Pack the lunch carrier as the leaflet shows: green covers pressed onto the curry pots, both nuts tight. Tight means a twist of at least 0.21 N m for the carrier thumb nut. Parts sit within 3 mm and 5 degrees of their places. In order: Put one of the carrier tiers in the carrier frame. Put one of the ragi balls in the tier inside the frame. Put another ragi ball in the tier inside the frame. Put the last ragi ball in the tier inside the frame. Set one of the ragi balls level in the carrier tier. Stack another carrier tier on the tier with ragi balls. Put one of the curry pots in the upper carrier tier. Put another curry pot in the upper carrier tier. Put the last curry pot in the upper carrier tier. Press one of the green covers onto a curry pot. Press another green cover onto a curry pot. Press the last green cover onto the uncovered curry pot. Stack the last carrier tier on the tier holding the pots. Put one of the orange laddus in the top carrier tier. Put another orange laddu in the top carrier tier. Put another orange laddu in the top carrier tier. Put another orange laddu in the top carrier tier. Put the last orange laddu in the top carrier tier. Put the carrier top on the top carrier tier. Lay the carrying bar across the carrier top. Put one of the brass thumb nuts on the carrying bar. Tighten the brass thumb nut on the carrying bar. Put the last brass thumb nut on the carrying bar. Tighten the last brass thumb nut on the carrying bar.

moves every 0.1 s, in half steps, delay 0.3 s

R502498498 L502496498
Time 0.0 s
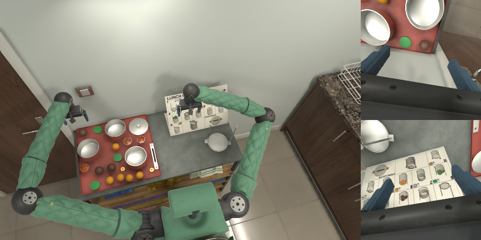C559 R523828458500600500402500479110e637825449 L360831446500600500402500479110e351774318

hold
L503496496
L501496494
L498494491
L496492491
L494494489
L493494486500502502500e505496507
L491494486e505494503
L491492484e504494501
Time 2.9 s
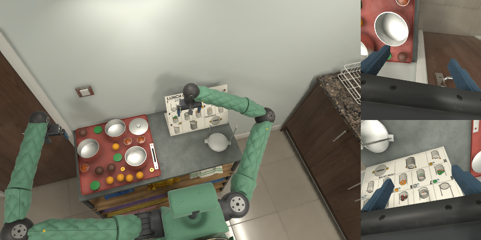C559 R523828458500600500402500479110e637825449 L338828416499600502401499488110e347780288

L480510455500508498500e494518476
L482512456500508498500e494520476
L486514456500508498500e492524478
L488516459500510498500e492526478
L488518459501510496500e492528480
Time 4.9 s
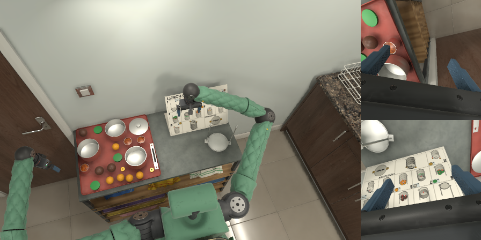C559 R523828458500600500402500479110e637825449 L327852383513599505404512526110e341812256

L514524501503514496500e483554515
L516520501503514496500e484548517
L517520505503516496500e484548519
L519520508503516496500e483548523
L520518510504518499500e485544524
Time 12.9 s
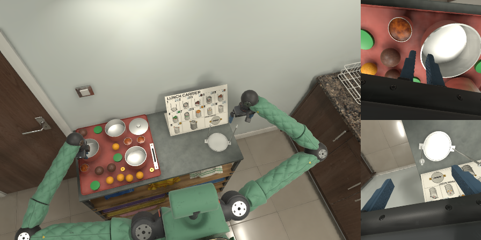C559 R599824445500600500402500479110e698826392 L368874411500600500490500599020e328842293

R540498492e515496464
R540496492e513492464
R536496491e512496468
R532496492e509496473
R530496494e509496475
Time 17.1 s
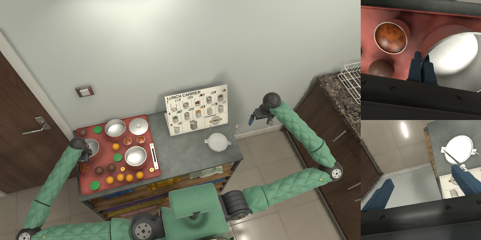C559 R625823441500600500402500479110e709826367 L367889411500600500489500599003e328844291

R501462496e500460502 L502460498e499462506
R500456498e498454502 L500454498e498456508
R500450498e498450502 L500448498e500458508
R500450498e498450502 L500448498e500460508
R502458498e498456502 L500456498e498462508
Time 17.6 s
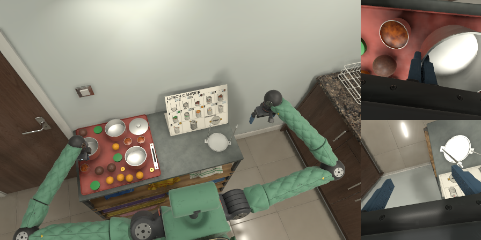C559 R625817440500600500402500479110e709820367 L367883411500600500490500599003e328837291

R502464498e500460502 L500462498502500500500e498464508
R500460498e500456502 L500458498e498458508
R500456498e500452502 L500456498e498454508
R501454496e498452502 L500452498e498450510
R501458496e498454502 L500458498e500456508
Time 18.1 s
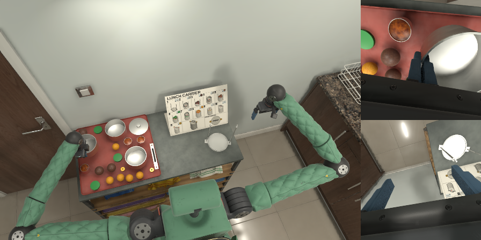C559 R625806441500600500402500479110e709809367 L367872411500600500490500599003e328828291

R500464498e498458502 L500460498e500462510
R502466498e500462502 L502464498e500466510
R502464498e500460502 L502462498e498462510
R501460496e500456502 L500460498e498458508
R501454496e498450502 L500452498e498452508
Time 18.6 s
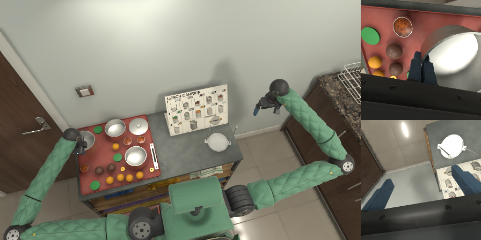C559 R625796441500600500402500479110e709799367 L367861411500600500490500599003e328818291

R501458496e498454502 L501456496e498454510
R500462498e500458502 L500460498e498458510
R500458498e497454504 L500458498e498456510
R500458498e498452502 L500456498e500458510
R500464498e498458502 L500460498e498462510
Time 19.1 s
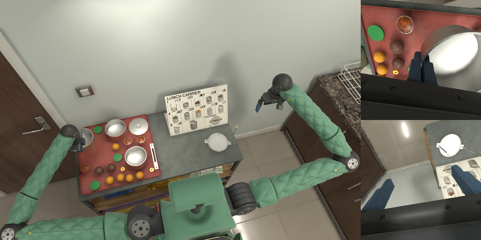C559 R625786441500600500402500479110e709789367 L367852411500600500490500599003e328808291

R503464496e500460502 L501466496e500464510
R503456496e500454502 L500456498e500456510
R501454496e498450502 L500452498e498452510
R500458498e497452504 L502454498e500456510
R500464498e500458502 L502462498e498460510
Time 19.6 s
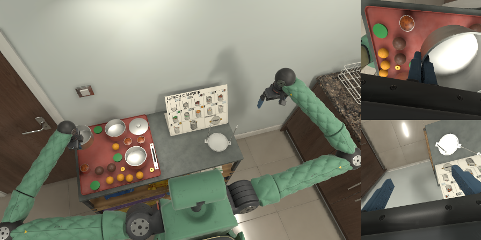C559 R625777441500600500402500479110e709780367 L367842411500600500490500599003e328799291

R500460498e498454502 L500458498e498456510
R500462498e498456502 L500460498e498458510
R501466496e500460502 L500464498e500464508
R503460496e500456502 L501462496e500460510
R501452496e497450504 L500452498e500454510
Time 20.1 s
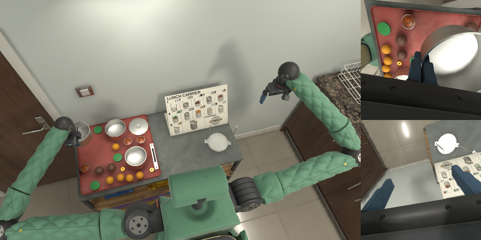C559 R625766441500600500402500479110e709770367 L367832411500600500490500599003e328788291

R500456498e497452504 L500454498e500456510
R500466498e500460502 L500464498e500462510
R502464498e500458502 L500462498e500460510
R501458496e498452502 L502456498e498454512
R501458496e498454502 L503456496e498456510
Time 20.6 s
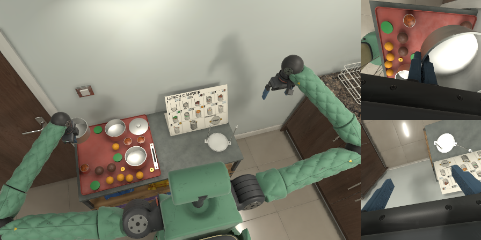C559 R625757441500600500402500479110e709760367 L367822411500600500490500599003e328779291

R501462496e498458502 L501460496e498460510
R503468496e500462502 L501466496e500466510
R500462498e500456502 L500462498e500460510
R500460498e497452504 L500458498e500456510
R500460498e497456504 L500456498e498458512
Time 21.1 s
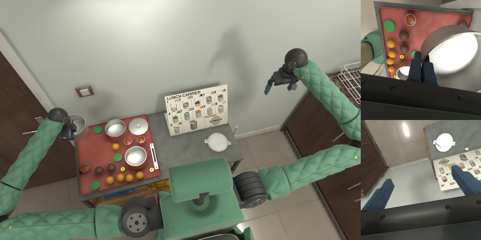C559 R625747441500600500402500479110e709751367 L367813411500600500490500599003e328769291

R503464496e500460502 L501462496e500462510
R503460496e498454502 L500458498e498456512
R501460496e498454502 L500460498e498456512
R501462496e497456504 L502462498e500460512
R501470496e500462502 L503470496e500464510
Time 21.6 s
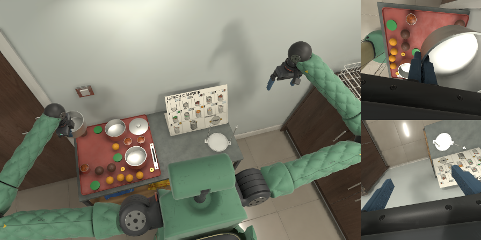C559 R625739441500600500402500479110e709742367 L367805411500600500490500599003e328760291

R500478498e500468502 L501476496e498464510
R500486498e500478502 L500484498e498474510
Re499486504 Le500488510
hold
hold
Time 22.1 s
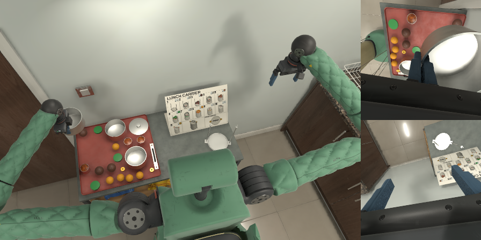C559 R625731441500600500402500479110e709734367 L367796411500600500490500599003e328751291

hold
hold
B499499500
B491491500
B480480500
R512498490 B470470500
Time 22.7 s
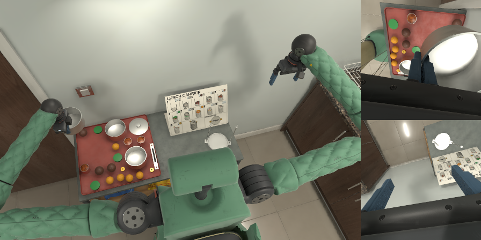C559 R625730441500600500402500479110e709733367 L367796411500600500490500599003e328750291

R521498486502500502500 B465465500
B464464500
B470470500
B479479500
L482510511
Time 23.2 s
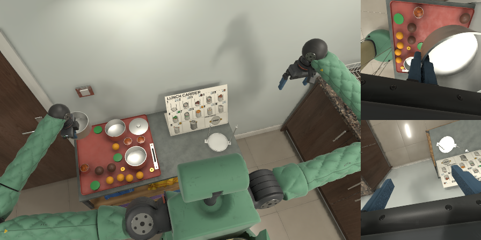C559 R637730432500600500402500479110e723736358 L379796403500600500489500599003e341750282

hold
hold
hold
hold
hold
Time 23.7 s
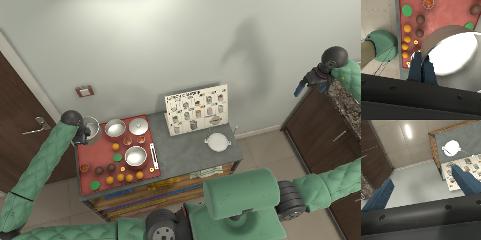C559 R648730426500600500402500479110e731730353 L390795396500600500490500599003e351750276

hold
R504500499
hold
hold
L516504503
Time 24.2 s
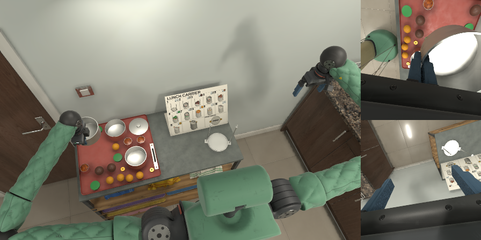C559 R649730425500600500402500479110e733734352 L391795395500600501490499599003e351750275

L546504503
L580504508502502500500
L604506512502504500500
L613508516500504500500e502462582
R504500499 L613512518500504500500e505458589
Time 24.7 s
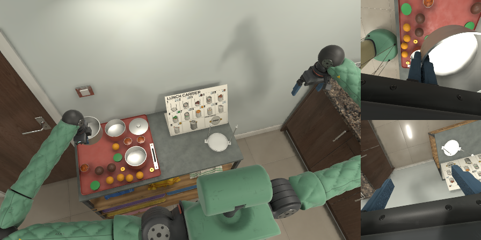C559 R647730427500600500402500479110e732733352 L392796397500600500490500599003e351749278

L608512519e508458591
L608514519500502498500
L607514517500504498500
L605512515
L609512516502504498500e527464609
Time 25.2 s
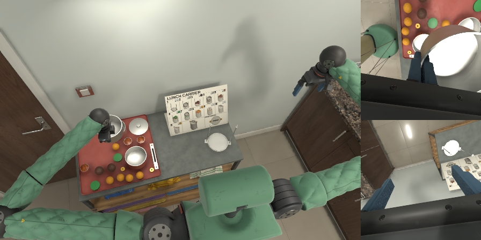C559 R648730426500600500402500479110e732733352 L418799401499600500492500600003e351741296

L609512516e533464613
L609512518e538470616
L609512518500502498500e546474619
L609514518500504498500e552478620
L607512517e556480617
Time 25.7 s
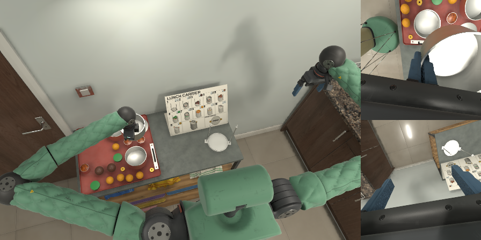C559 R648730426500600500402500479110e732733352 L449804407499600500495500600003e357732322

L605514517502504498500e564486617
L607512517e569488616
L607512517502504498500e575490613
L605512515e581492608
L605512515500502498500e585500605
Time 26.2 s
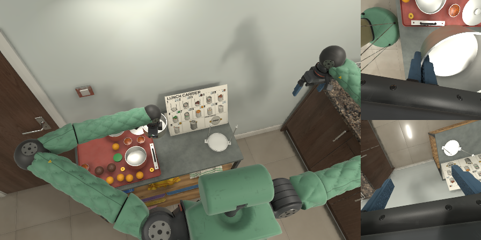C559 R648730426500600500402500479110e732733352 L477809412500600500498500600003e370726351

L607510517500504500500e590504603
L607514517e593506598
L605514517502502498500e595504588
L607512517502502498500e597506585
L607512517502504498500e602512581
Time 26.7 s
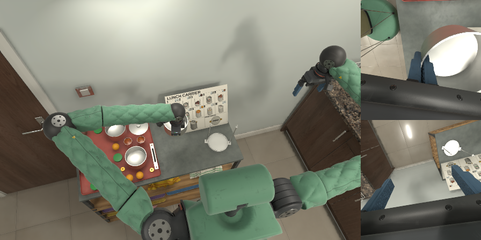C559 R648730426500600500402500479110e732733352 L506813417500600500501500600003e390724378

L605512515e603518576
L607512515500504498500e606518570
L609512518e610518565
L605512517e607522558
L605512517502502498500e608520552
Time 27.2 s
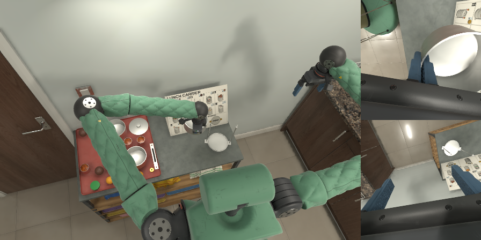C559 R648730426500600500402500479110e732733352 L533817422500600500503500600003e415725399

L601512516502504498500e605522545
L591512514e597522538
L573506510502502498500
L553502509
L534502505
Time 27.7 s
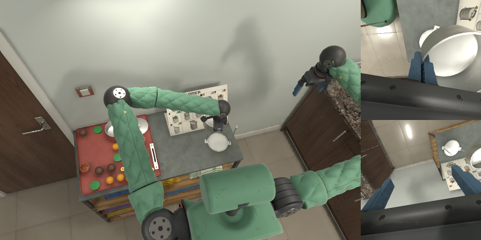C559 R648730426500600500402500479110e732733352 L559821427500600500505500600003e442728413

L516500501
L505496497500502500500
hold
L498496498
hold
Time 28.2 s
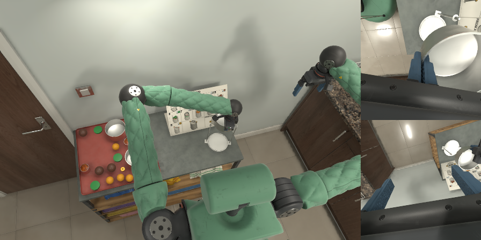C559 R648730426500600500402500479110e732732352 L575823430501600500507500600003e454731417

hold
L499510496
L499528494
L499550494e518532510
L497564495
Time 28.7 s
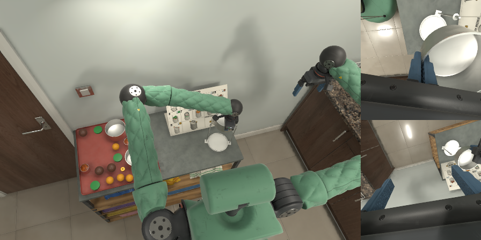C559 R648730426500600500402500479110e732732352 L575823430500600500507500600003e454731417

L496582497
L498596498
L499604496e524570513
L499606496e529568510
L499602496e529570510
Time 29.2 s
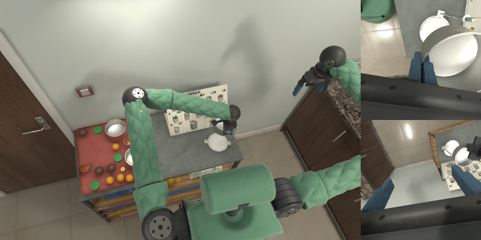C559 R648730426500600500402500479110e732732352 L575838429500600500507500600003e456739419

L499602496e525576507
L498598498e526570503
L499606496e530580502
L498582500e524558501
L497570495
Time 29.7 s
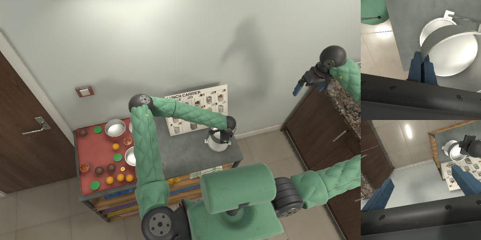C559 R648730426500600500402500479110e732732352 L575863429500600499507501600003e461755421

L498546498
L500528498
L498516498
L498508498
L498502498
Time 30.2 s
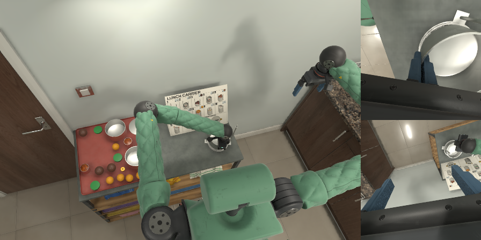C559 R648730426500600500402500479110e732732352 L575886429500600499507500600003e465769421

hold
hold
L498500498500500500525
L498498498
hold
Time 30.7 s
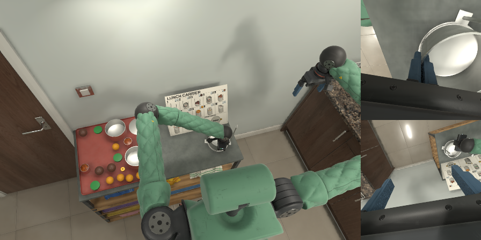C559 R648730426500600500402500479110e732732352 L575889429500600500507500600003e465771421

hold
hold
hold
hold
hold
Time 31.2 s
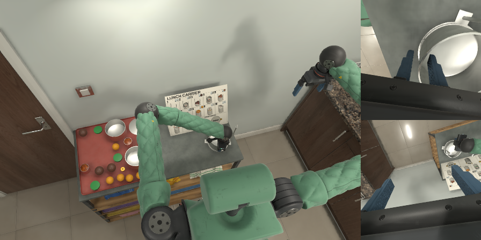C559 R648730426500600500402500479110e732732352 L575889429500600500507500600028e465771421

hold
L498488498
L498476498
L498456498
L498436498e495464503
L498410498e493446503
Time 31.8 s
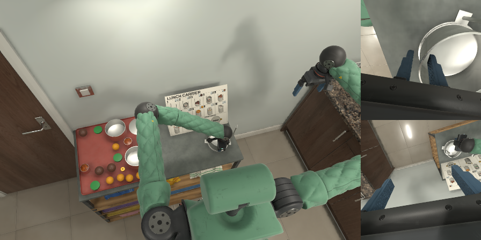C559 R648730426500600500402500479110e732732352 L575889429500600500507500600028e465771421

L496392497e487438502
L498378498e484434499
L495382497e480438496
L488380500e479432494
L474388499500498500500e465442489
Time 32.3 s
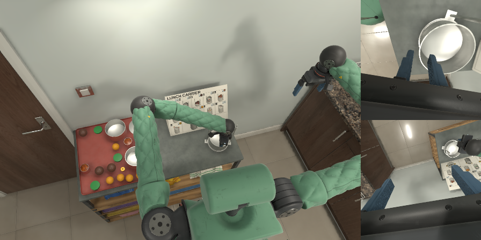C559 R648730426500600500402500479110e732732352 L575867429500600500507500600028e462758421

L455394503498494498500e449442482
L431410507498490498500e427452475
L406440510499484496500e411472468
L392470511499480494500e397494463
L381492513499478494500e394508459
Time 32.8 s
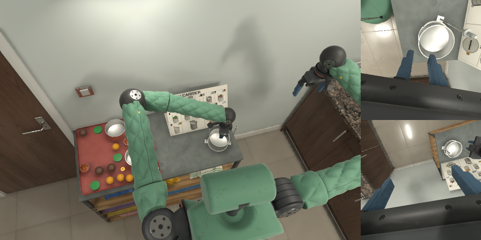C559 R648730426500600500402500479110e732732352 L569839430501600500505500600028e452740418

L383500513501478494500e401512456
L381508513501478494500e400516450
L385508512501478494500e407516447
L385508514501478494500e406516441
L383510514501478494500e409518437
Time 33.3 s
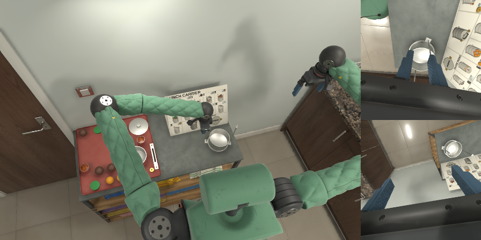C559 R648730426500600500402500479110e732732352 L543834433506600501489500599028e424736407

L383512514501478494500e417518437
L385512514501478494500
L383516514503478495500
L385516512503478496500e432522433
L383518514503478496500e436518432
